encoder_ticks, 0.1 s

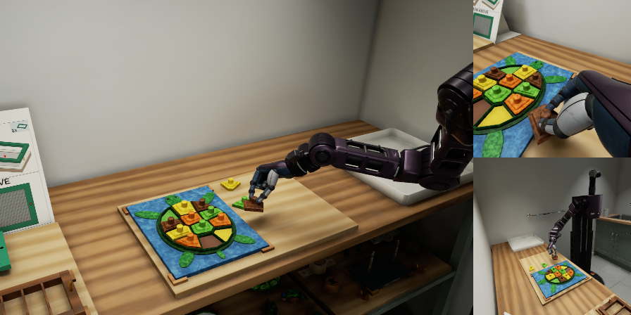R joints -33 27 44 110 36 -49 57, 307 -499 99, 53 21 -82, 37 -93 0, 5, tips 13 26 105, 13 50 106, 6 37 58, -8 35 51, -18 33 46. Torso joints 769. Base. Camera 684 374 679, -31 -84 -45, -94 33 4
1670,2350,2550,3301,2452,1493,2691,5,13,26,105,13,50,106,6,37,58,-8,35,51,-18,33,46,769,0,0,2048

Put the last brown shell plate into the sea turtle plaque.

1768,2284,2528,3350,2273,1388,2799,0,13,31,103,14,44,104,6,37,58,-8,35,51,-17,33,46,769,0,0,2048
